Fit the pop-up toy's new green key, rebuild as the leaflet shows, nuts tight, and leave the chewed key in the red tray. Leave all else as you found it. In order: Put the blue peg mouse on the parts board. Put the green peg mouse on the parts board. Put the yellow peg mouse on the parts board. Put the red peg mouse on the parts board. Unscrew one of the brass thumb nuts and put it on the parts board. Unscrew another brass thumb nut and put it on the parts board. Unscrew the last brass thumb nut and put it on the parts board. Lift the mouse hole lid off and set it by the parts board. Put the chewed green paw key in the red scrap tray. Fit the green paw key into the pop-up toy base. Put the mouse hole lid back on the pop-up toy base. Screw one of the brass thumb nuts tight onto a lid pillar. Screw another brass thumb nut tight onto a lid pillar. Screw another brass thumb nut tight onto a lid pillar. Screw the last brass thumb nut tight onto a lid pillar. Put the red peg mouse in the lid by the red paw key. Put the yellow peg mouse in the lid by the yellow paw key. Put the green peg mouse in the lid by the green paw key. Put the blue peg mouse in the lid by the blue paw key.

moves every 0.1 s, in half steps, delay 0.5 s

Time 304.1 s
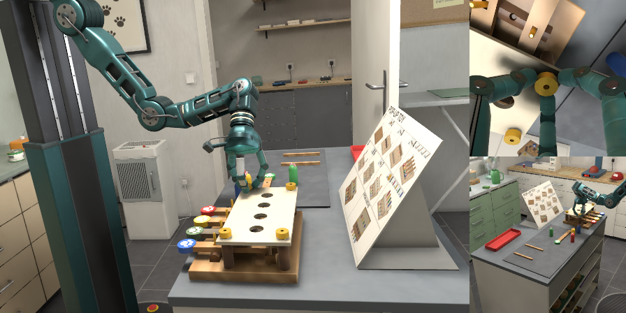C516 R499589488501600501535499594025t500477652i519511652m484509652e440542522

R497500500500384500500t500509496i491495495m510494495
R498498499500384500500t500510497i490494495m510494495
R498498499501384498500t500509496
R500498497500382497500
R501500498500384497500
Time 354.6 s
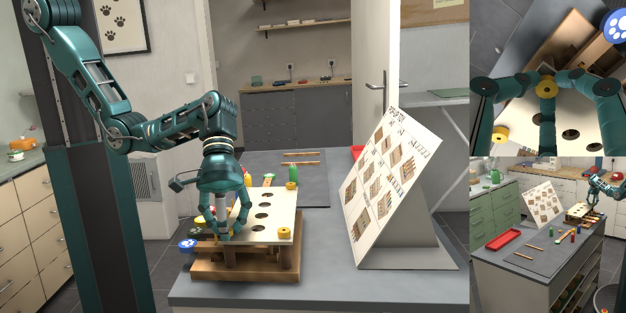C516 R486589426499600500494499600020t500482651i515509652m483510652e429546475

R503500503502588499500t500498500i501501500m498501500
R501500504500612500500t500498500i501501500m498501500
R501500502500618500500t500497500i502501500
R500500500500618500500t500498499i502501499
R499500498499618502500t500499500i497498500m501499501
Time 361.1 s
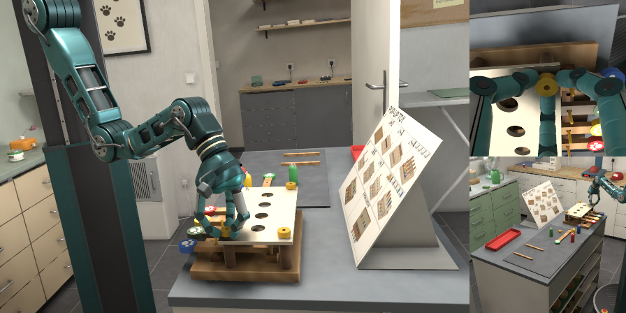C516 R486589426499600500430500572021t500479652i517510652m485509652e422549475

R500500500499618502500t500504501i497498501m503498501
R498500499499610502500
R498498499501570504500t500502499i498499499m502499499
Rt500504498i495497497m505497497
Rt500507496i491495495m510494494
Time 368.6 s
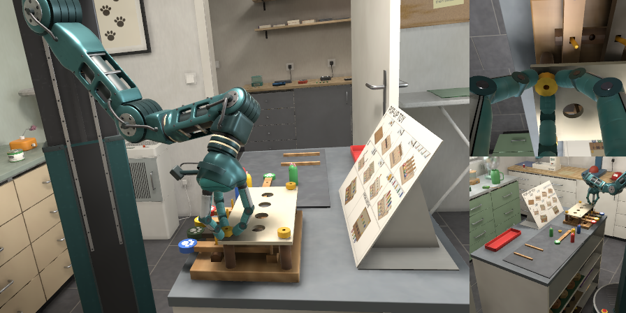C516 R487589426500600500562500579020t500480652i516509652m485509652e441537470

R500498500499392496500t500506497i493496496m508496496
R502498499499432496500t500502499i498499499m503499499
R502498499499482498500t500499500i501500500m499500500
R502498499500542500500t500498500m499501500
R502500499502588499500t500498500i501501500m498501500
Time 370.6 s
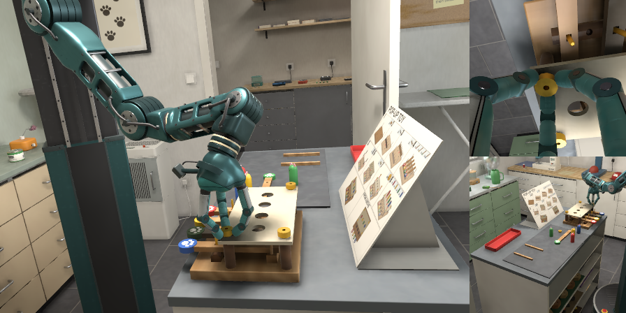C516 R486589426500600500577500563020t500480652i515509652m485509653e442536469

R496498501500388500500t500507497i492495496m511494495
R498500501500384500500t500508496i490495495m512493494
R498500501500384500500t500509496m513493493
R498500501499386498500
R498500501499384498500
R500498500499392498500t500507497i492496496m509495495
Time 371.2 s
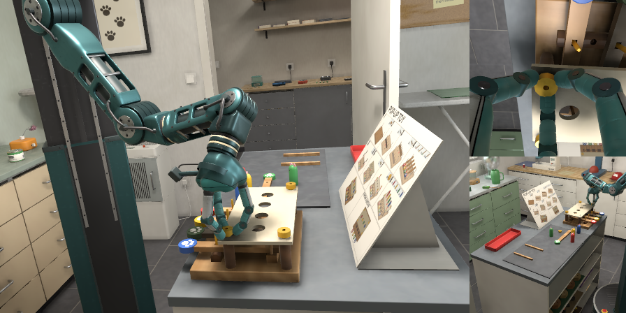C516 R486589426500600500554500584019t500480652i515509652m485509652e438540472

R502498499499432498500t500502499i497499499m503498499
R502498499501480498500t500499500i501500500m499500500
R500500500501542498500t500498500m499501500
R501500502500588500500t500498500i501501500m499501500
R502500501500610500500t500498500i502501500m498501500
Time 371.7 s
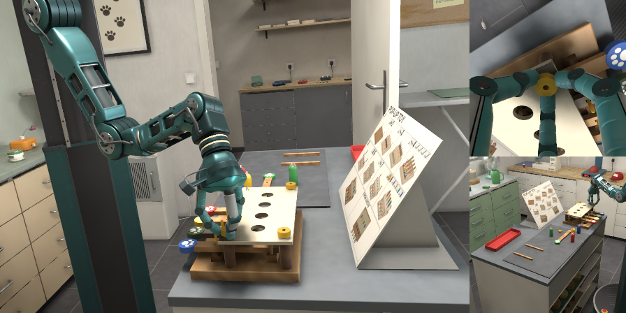C516 R486589426499600500454499589019t500480652i515508652m486508652e424548476

R502500499500614500500t500497500i503502500m497502500
R502500499500616500500m498501500
R500500500499616502500t500503500i498499500m503498499
R500500500499616502500t500505500i496498500
R502498499501608502500m504498500
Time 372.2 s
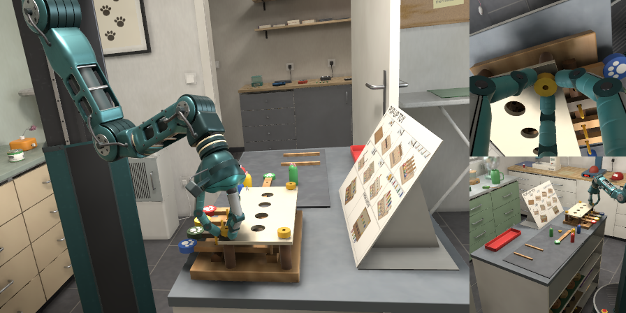C516 R486589426500600501455499589024t500477652i516509652m483510653e424548476

R499498498501570502500t500505500m499500500
R499500498500520500500t500502499i498499499m503498499
R498500501500458500500t500505498i494496497m508495496
R498500501500410500500t500506497i492495496m511494495
R498500501500388500500t500507497i491495496
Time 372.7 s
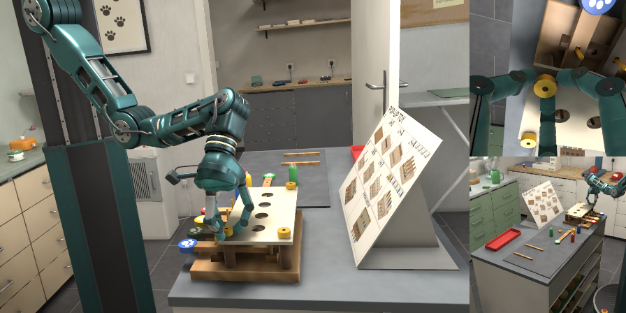C516 R486589427500600500554500584024t500478652i517510652m483510653e438540472

R498498501500384500500t500508497i490495495m510494495
R498498501500384500500t500509496i490494494m511494494
R500498500499384498500t500510496i489494494m512493494
R500498500499382498500
R500498500499390498500t500507497i492495496m509495496
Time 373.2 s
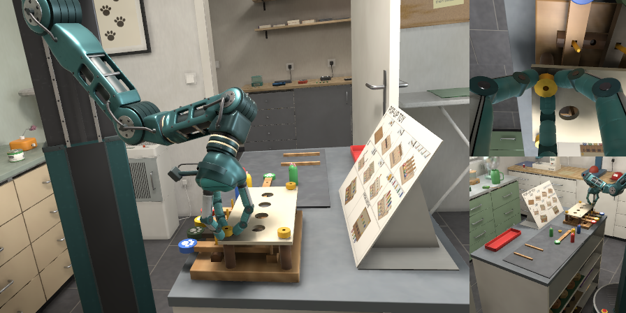C516 R486589426500600500554500584020t500480652i515509652m484509652e438540472

R502498499499432498500t500503499i497498499m503498499
R502498499499482498500t500499500i501500500m499500500
R502498501499542498500t500498500m499501500
R502500501502588499500t500498500i501501500m498501500
R502500501500610500500t500498499i502501499m498501499
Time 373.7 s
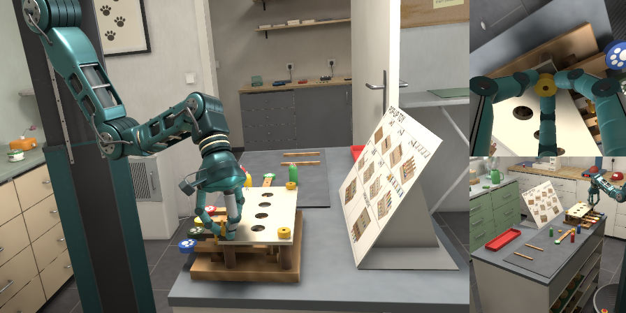C516 R486589426499600500454499589019t500480652i514508652m485509652e424548476

R500500500498616501500t500497499i503502499m497502499
R500500500498618501500t500497500
R499500498501616502500t500502501i499499501m502499501
R499500498501616502500
R499498498499608502500t500505500
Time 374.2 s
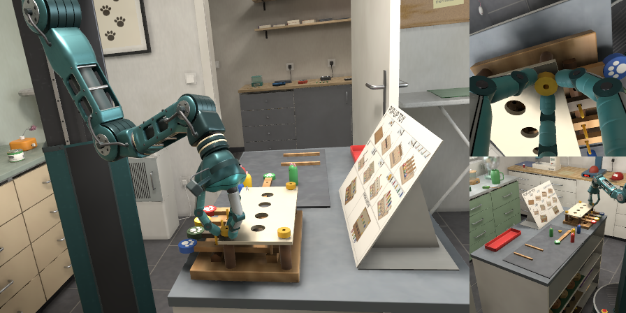C516 R486588426500600501454499589024t500477653i516509652m483510653e424548476

R499498498499570502500t500506500i497498500m503498500
R499498498501520502500t500502499i498499499m503498498
R498500501502458499500t500505498i494496497m508495496
R499500502502410499500t500506497i492495496m510494495
R499500502500388500500t500507497i491495496
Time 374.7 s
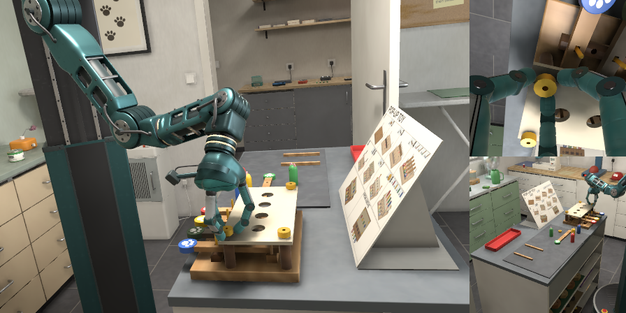C516 R486589427501600501554499584026t500477653i518510652m482510653e438540472

R498500501498384501500t500508496i491495495m510494495
R498498501499382498500t500509496i490494495
R498498501499382498500i490494494m511494494
R500498500499384498500t500509496
R500498500499392498500t500507497i493495496m508495496
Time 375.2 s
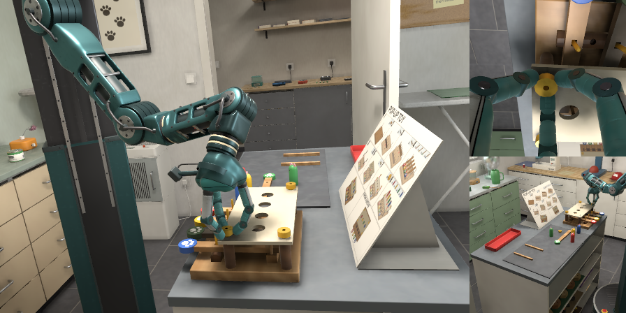C516 R486589426500600501554499584020t500480652i515509652m485509652e438540472

R502498499499430498500t500502499i497498499m503498499
R502498499499480498500t500499500i501500500m499500500
R501498502499542498500t500498500m499501500
R501500502500588500500t500498500i501501500m498501500
R502500499500612500500t500498500i502501500m498501500
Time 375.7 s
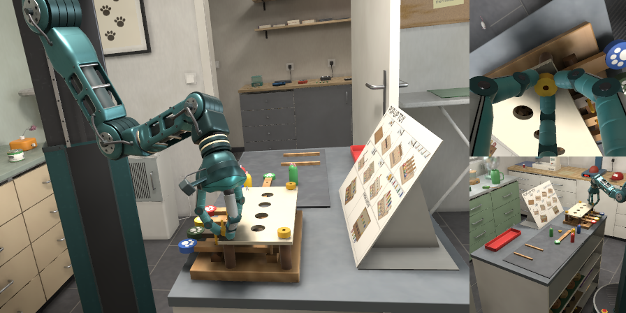C516 R486589426499600501454499589019t500480652i515508652m485508652e425548476

R502500499500616500500t500497500i503502500m497502500
R500500500498616501500
R499500498499616502500t500503500i498499500m503499500
R502500499501616502500t500505500i497498500
R502498499500608500500t500505500
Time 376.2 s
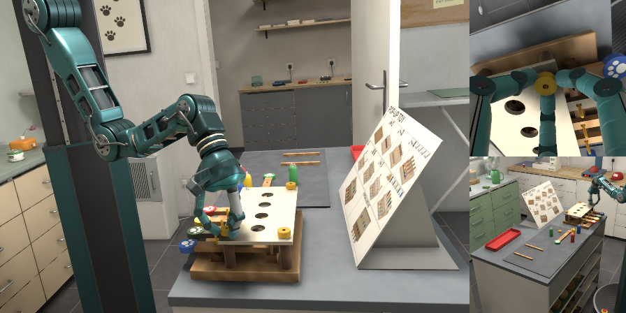C516 R486588427500600501454499589024t500477653i516509652m484509652e424548476

R499498498499568502500t500505500i498499500
R498498499501520502500t500503499i498499499m503498498
R498500501502458499500t500505497i493496497m508495496
R498500501502410499500t500508496i490494495m512493494
R499498502500388500500t500508496i489494494m512493494
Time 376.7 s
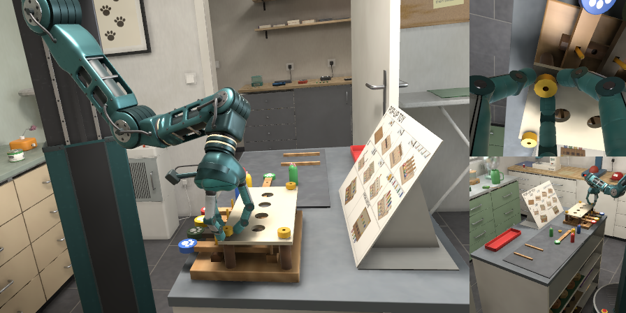C516 R486589427500600500555499584024t500478653i517510652m483510653e438540472

R498498501500384500500t500509496i489494494
R498498501499384498500
R500498500499382498500
R500498500499384498500
R500498500499392496500t500507497i492496496m509495496
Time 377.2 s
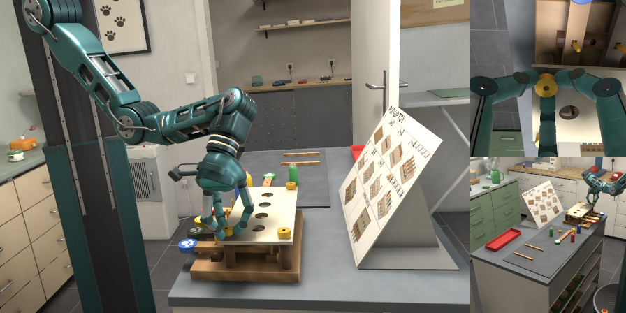C516 R486589426500600501554499584020t500480652i515509652m484509652e438540472

R502498499499432496500t500502499i497499499m503498499
R502498501499482498500t500499500i501500500m499500500
R502498501500542500500t500498500m499501500
R502500501500588500500t500498500i501501500m498501500
R500500500500610500500t500498500i502501500m498501500
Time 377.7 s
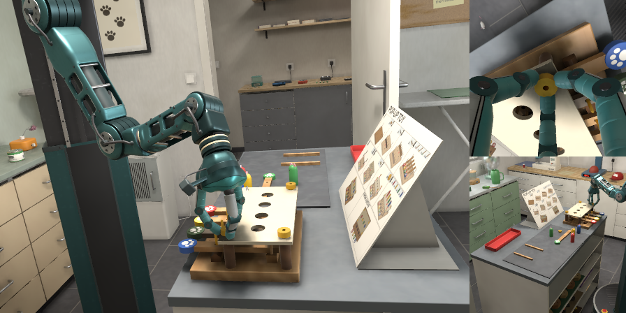C516 R486589426498600501454499589019t500480652i514508651m485509652e425548476

R500500500500614500500t500497500i502501500m497501500
R500500500498616501500i502501499
R499500498499618502500t500503500i498499500m503499500
R500498500501616502500t500505500m504498500
R499498498501608502500
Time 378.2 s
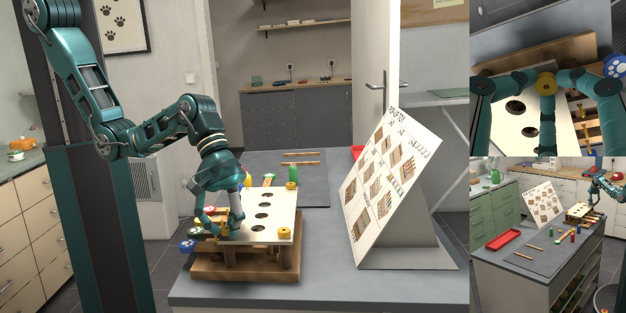C516 R486588426500600500455499589024t500477652i516510652m483510652e424548476

R499498498499568502500t500501500i500500501m501499500
R499500498501526502500t500503498i497498498m506497497
R498500501t500506497i492495496m510494495
R498498501500500500500t500508497i491495495m511493494
R498498501t500506498i493496497m510494495
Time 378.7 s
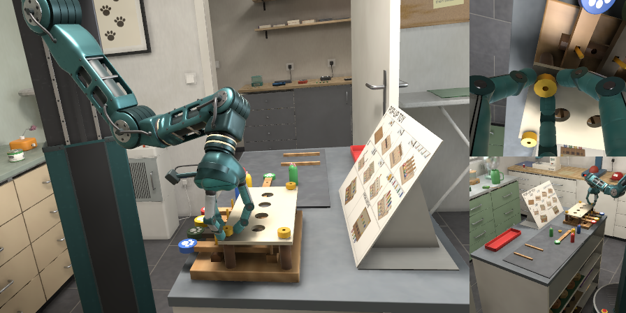C516 R486588427501600500555499584024t500478652i517510652m483510653e438540472

R498498501500492500500t500507497i492496496m512493494
R498500501500454500500t500508496i491495495m513493493
R498500501500412500500
R498500501500390500500t500505498i495497497m508495496
R498498501500386500500t500506498i494497497m509495495
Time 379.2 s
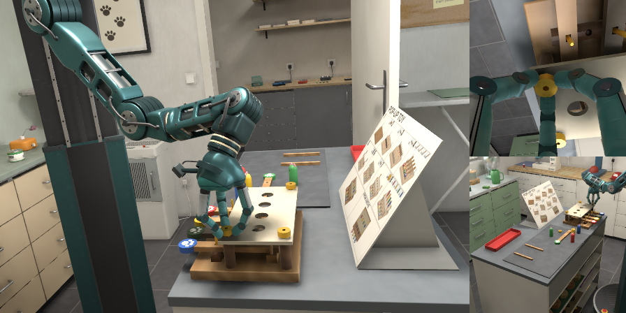C516 R486588426500600500577500563020t500480652i514508651m484509652e442536469

R498498501499386498500t500507497i493496496m510494494
R500500500499386498500t500508497i491495496m511493494
R500500500499386498500
R500498500499394498500
R500496500499432498500
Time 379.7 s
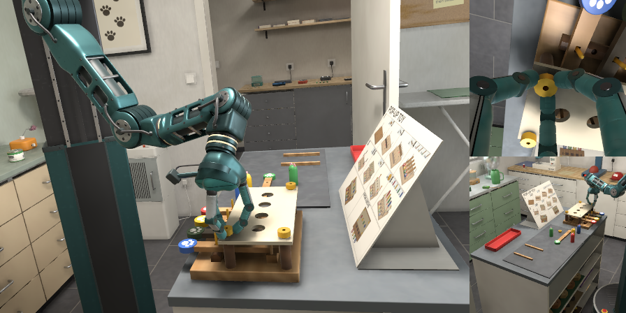C516 R486589426499600500535500594019t500480652i514508651m485509652e435542473

R502494499
R502494499500496500500t500507497i493496497m509494496
Rt500505498i495497498m507495497
Rt500506498i494496497m509495496
Rt500507497i492496496m510494495
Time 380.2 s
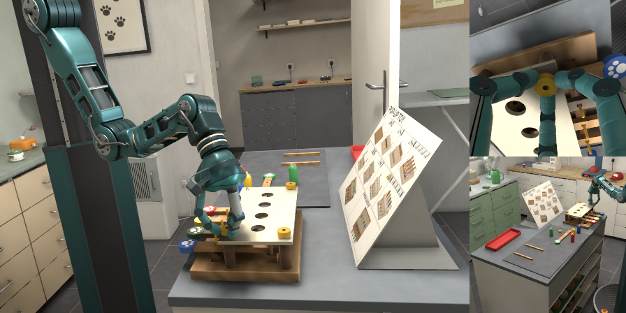C516 R486588426500600500439500579019t500480652i514508651m485509652e423549476

R501492504t500508496i491495495m511493493
R508462512499500496500t500507497i493496497m510494495
R518432526496498495500t500506498i495497498m508495496
R534430555497496497500t500505498m507495496
R550450579500494500500t500507497i494496496m509494495
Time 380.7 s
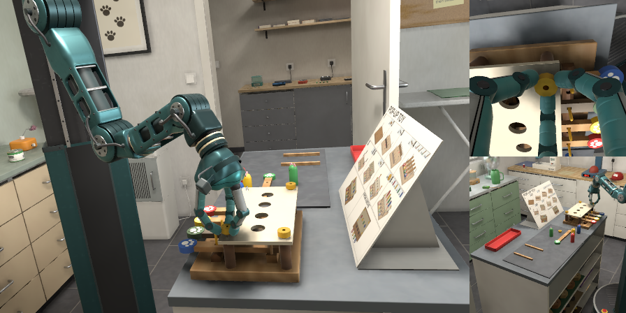C516 R486587426500600500430500572020t500480652i515509652m485509652e422549475

R560468595503492503500t500506497i495497497m507495496
R566480600503492503500m507495496
R566490600501494504500i495497498m507495496
R566496600501494502500m508495496
R564502600502492501500
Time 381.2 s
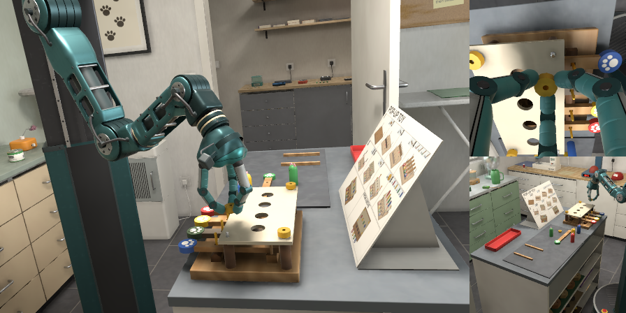C516 R490576432503600498429504571020t500480652i515508652m485509652e425548477

R564506600502492499500
R564512600500492500500
R566516600500494500500t500507497i493496496m509494495
R563522598500494500500t500508497i492495496m511493494
R563528598499492498500i491495496m511492494
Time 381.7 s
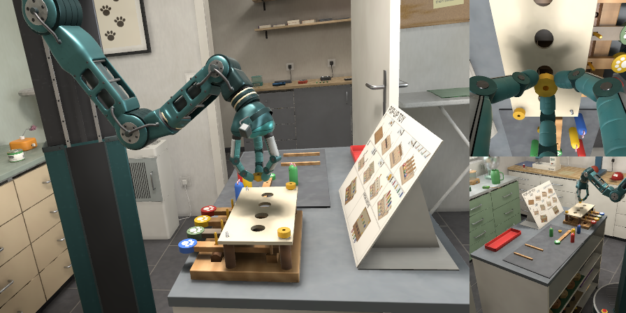C516 R507572458500600499425501566020t500480652i515509651m485509652e436544485

R560536595501492498500m511493494
R560540593501494498500m511493494
R556540586499494498500m511493494
R550538575499494498500
R532524545
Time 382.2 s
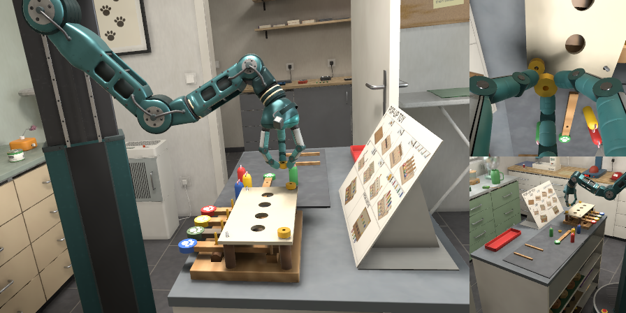C516 R524575484499600499421500561020t500480652i514508651m485509652e447537496

R511510518
Rt500507497i494496497m509493495
Rt500506498i496497498m507494497
Rm507494497
Rm507494497
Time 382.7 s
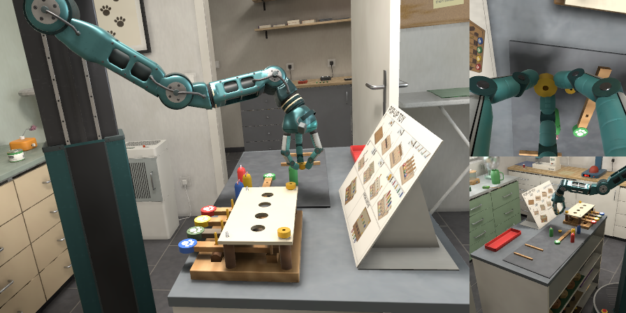C516 R539585507500600499417500556019t500480652i514508651m485509652e459524507

R502502499m507494496
R502512499m507494496e502512499
R499528498m507494496e500532500
R498544499m507494496e500542500
R500554500m507494496e502540499
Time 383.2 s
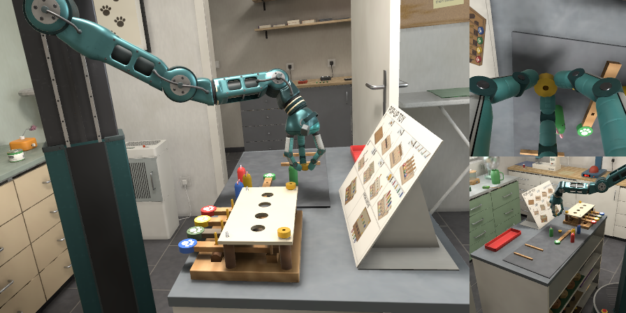C516 R540587510500600499417501556020t500480652i515508651m485509652e461522508

R502548499m507494496e502540499
R500544500m507494496e500542500
R500540500m507494496e500542500
R498542501m507494496e500544500
R500540500m507494496e500544500
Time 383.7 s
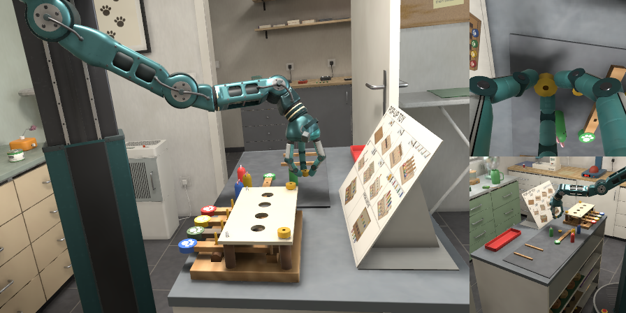C516 R540593509500600499417501556020t500480652i515508651m485509652e461527508

R500534500m507494496e498546501
R500518500m507494496e498534501
Rm507494496
Rm507494496
Rm507494496
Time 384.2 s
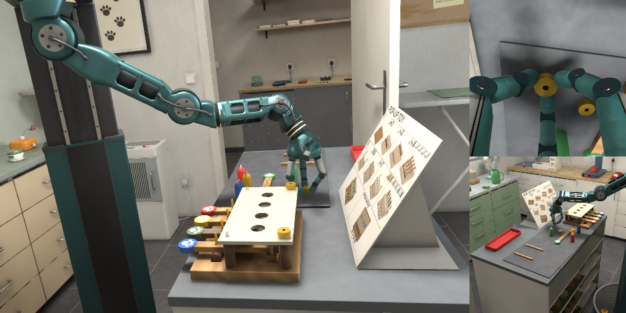C516 R540605510501600499417501556020t500480652i515508651m485509652e461538508

Rm507494496
Rm507494496
R500506500m507494495
R500514500i496497498m507493495
R500514500m507494496
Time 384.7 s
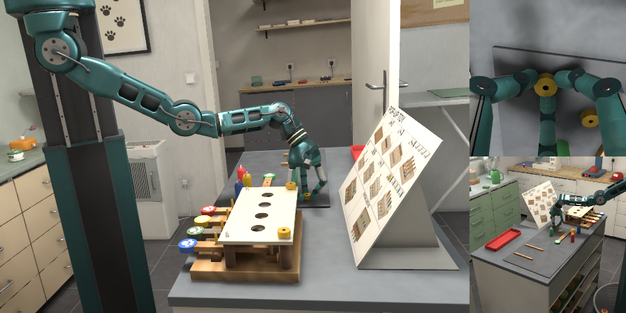C516 R540609510500600499417501556020t500480652i515508651m485509652e461545508

Rm507494496
Rm507494496
Rt500507497i494496497m508493496
Rt500506497i496497498m507494496
Rt500503499i498499499m503497498
